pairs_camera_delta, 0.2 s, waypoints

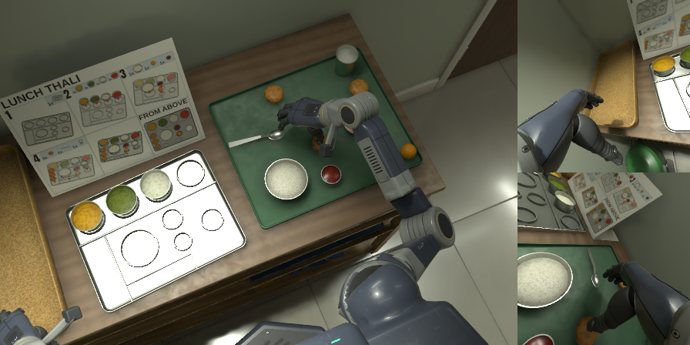R 106 -98 1402, 0 33 94, -90 -41 15, 88, tips 15 -5 124, 21 98 126, 4 98 125, -13 99 121, -28 99 105. L -445 321 1128, 0 34 94, 80 56 -20, 96, tips 15 12 123, 21 -106 124, 4 -106 125, -13 -107 122, -28 -104 102. Base. Camera 1369, 0 -34 -94

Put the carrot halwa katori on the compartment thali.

R: position x=+94 y=-31 z=+10 rotation rx=-0.1 ry=+0.2 rz=-0.1 thumb thumb_x=+0 thumb_y=+0 thumb_z=+0 index index_x=+0 index_y=+0 index_z=+0 middle middle_x=+0 middle_y=-1 middle_z=+0 ring ring_x=+0 ring_y=+0 ring_z=+0 little little_x=+0 little_y=+0 little_z=+0 | L: rotation rx=+0.0 ry=+0.5 rz=+0.0 | base forward=+1 left=+0 turn_left=+0.0
